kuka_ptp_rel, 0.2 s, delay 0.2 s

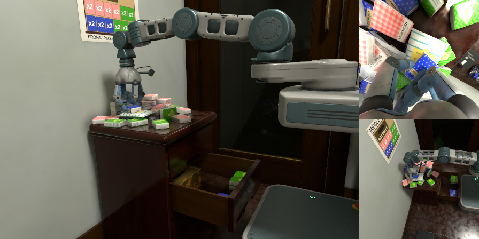R joints -29 27 72 31 0 77 -74, 755 95 623, 1 0 -100, 25 97 0, 38, tips 0 -28 158, -23 0 97, 0 29 159, 15 0 129. Torso joints 354. Base. Camera 45 853 793, 52 -83 -23, -85 -52 -4

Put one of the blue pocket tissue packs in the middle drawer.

PTP_REL {A1 -0.27, A2 0.33, A3 -1.74, A4 0.56, A5 0.04, A6 1.18, A7 -0.10}
GRIP(23.2)
